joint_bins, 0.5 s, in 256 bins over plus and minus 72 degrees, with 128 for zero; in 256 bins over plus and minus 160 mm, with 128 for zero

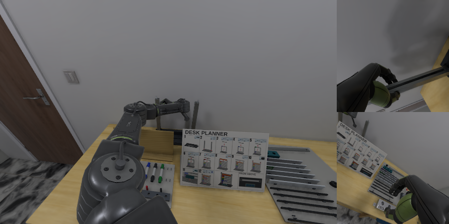R joints 87 45 -51 97 89 -90 5, 502 -174 425, 0 0 -100, 70 71 0, 36, tips 15 21 124, 24 72 125, 6 73 125, -10 40 66, -22 39 60. L joints 65 67 -76 66 18 -96 34, 392 717 223, -70 53 -47, -60 -80 -3, 16, tips 16 -32 124, 24 -63 125, 6 -64 125, -10 -43 56, -22 -41 51. Torso joints 465. Base. Head 58 33. Camera 71 78 674, 44 71 -55, 85 -53 0

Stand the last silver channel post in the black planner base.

128 128 128 128 128 128 128 95 128 128 128 128 128 128 128 128 128 128 128 128 128 128 128 125 126 128 125 128 130 131 4 128 128 128 128 128 128 128 128 128 128 128 128 128 128 128 128 128 128 128 128 128
